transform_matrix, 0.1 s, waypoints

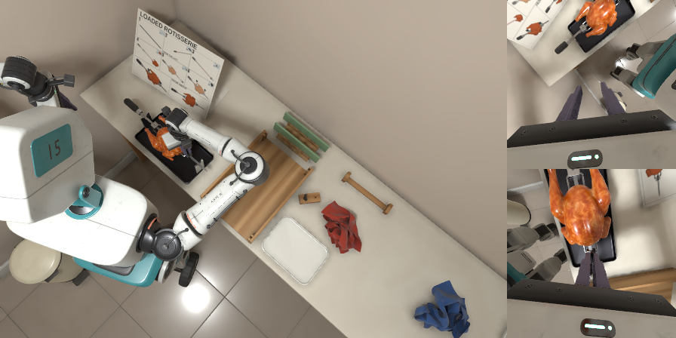R 400 -114 128, 0 1 -100, 74 -67 0, 7. L 311 206 348, 9 0 -100, -76 -64 -7, 46. Base. Camera 14 -418 1286, 33 3 -94, 32 -94 9
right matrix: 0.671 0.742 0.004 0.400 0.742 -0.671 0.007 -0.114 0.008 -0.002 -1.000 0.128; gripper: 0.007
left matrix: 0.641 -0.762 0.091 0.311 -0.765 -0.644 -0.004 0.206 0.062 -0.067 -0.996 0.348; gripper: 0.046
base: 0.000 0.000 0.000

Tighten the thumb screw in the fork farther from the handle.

right matrix: 0.669 0.744 0.000 0.400 0.744 -0.669 0.010 -0.114 0.007 -0.007 -1.000 0.129; gripper: 0.035
left matrix: 0.637 -0.766 0.091 0.311 -0.769 -0.640 -0.006 0.206 0.063 -0.066 -0.996 0.348
